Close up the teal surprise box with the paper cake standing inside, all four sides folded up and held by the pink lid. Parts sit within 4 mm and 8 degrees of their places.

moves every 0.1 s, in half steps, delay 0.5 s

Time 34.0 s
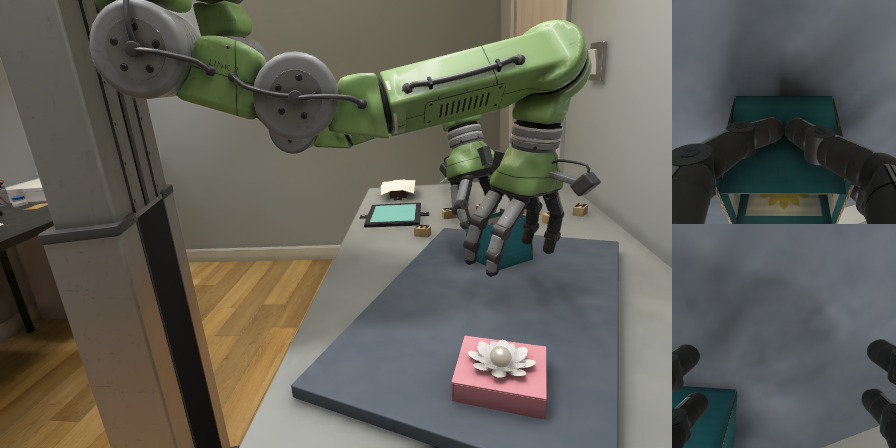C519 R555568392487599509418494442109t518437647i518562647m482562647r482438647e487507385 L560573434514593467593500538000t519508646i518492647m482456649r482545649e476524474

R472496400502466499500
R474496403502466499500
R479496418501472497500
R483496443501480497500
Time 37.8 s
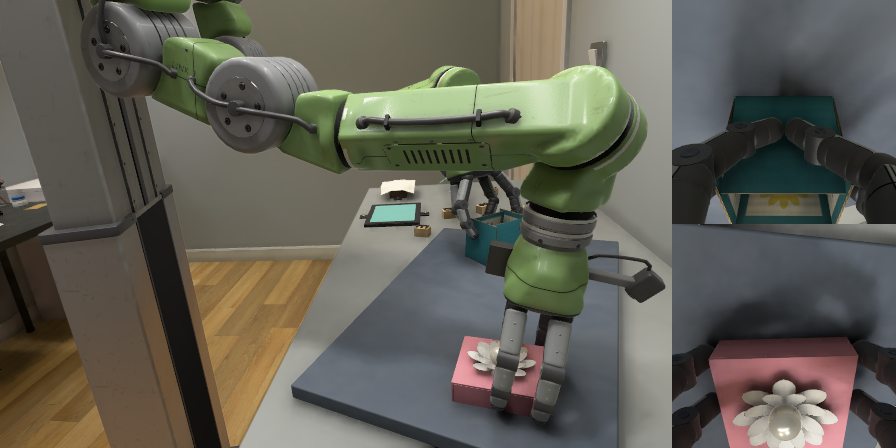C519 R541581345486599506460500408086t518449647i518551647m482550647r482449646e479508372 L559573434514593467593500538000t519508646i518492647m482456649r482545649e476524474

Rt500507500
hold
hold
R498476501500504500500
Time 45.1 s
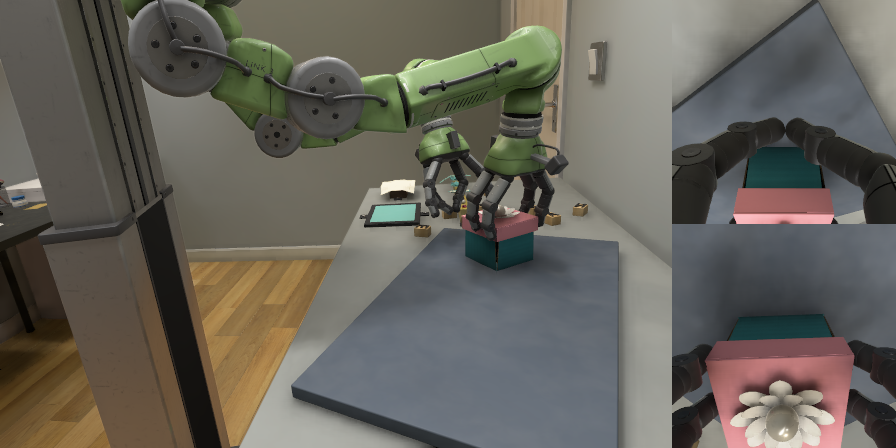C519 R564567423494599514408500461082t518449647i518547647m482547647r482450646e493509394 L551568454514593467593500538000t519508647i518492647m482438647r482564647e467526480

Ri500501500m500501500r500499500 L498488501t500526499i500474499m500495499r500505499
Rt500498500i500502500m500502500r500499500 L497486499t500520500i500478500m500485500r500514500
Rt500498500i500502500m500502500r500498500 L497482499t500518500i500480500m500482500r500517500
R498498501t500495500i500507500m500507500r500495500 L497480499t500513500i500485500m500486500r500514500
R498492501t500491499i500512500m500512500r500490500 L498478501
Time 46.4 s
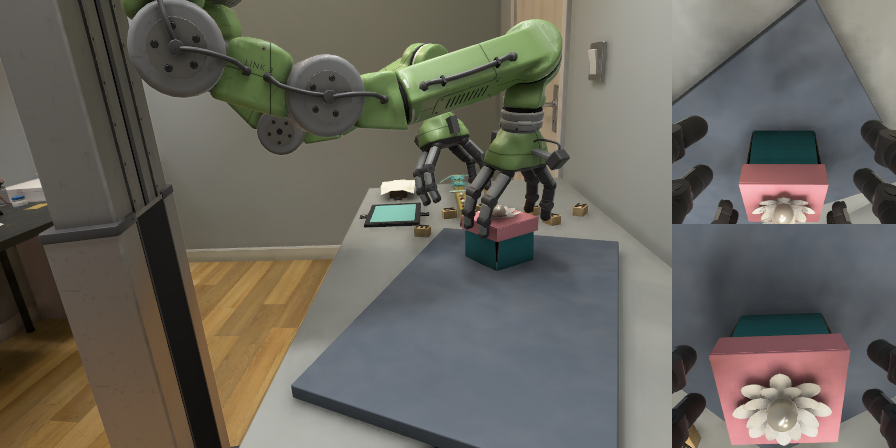C519 R565564422494599514408500461114t518434646i518564647m482564647r482435646e494508394 L551560454514593467593500538100t519558647i518442647m482442647r482558647e469525480

hold
L496498501
hold
hold
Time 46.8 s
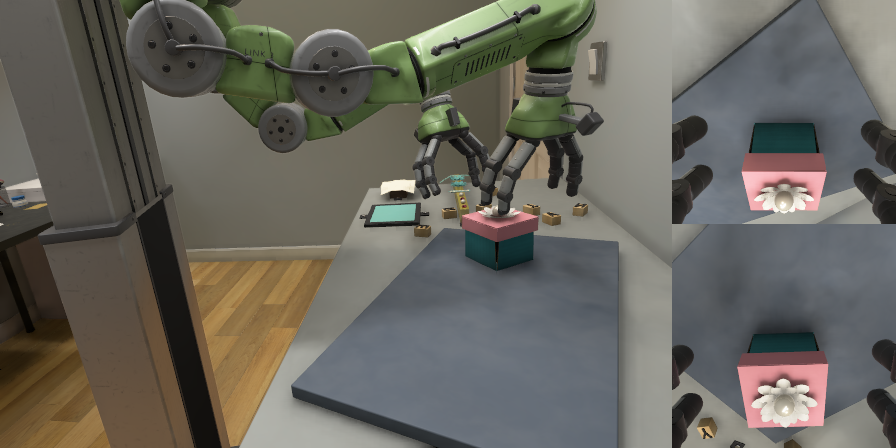C519 R570552411494599515408500461116t518433647i518566647m482566647r482434646e498502390 L551557454514593467593500538100t519558647i518442647m482442647r482558647e470524480

R497500499
hold
hold
hold
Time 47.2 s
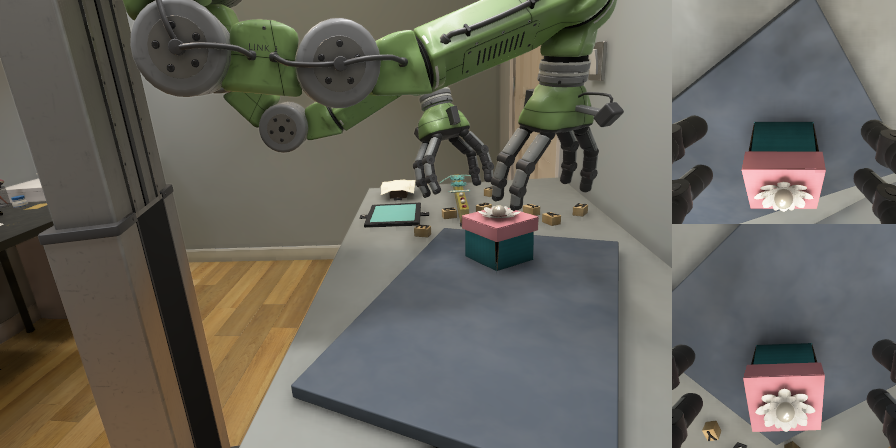C519 R571550407494599515408500461115t518434647i518566647m482566647r482434646e499500389 L551557454514593467593500538100t519558647i518442647m482442647r482558647e470524480

hold
hold
hold
hold
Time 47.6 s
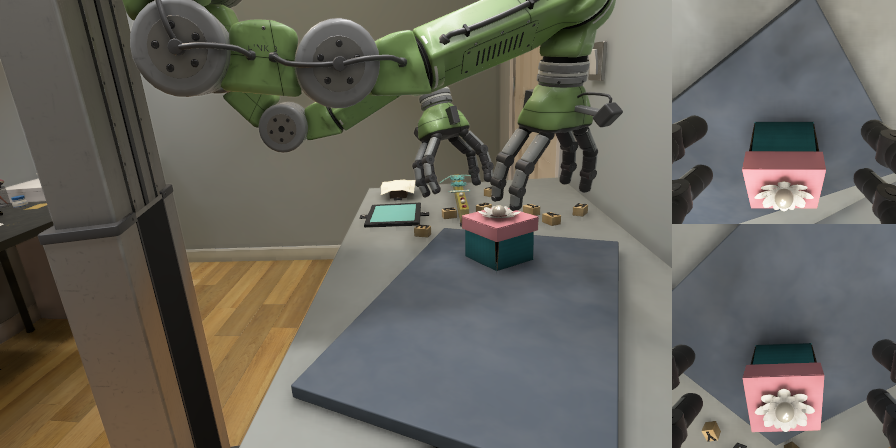C519 R571550407494599514408500461115t518434647i518566647m482566647r482434646e499500389 L551557454514593467593500538100t519558647i518442647m482442647r482558647e470524480

hold
hold
hold
hold
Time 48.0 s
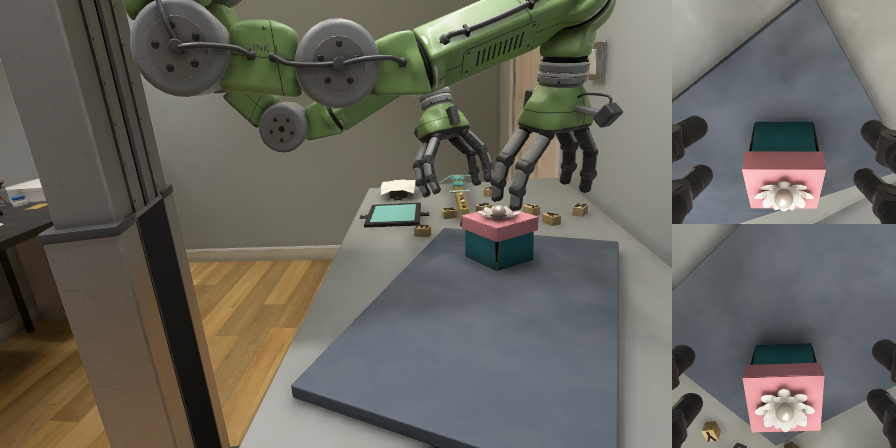C519 R571550407494599514408500461115t518434647i518566647m482566647r482434646e499500389 L551557454514593467593500538100t519558647i518442647m482442647r482558647e470524480

done
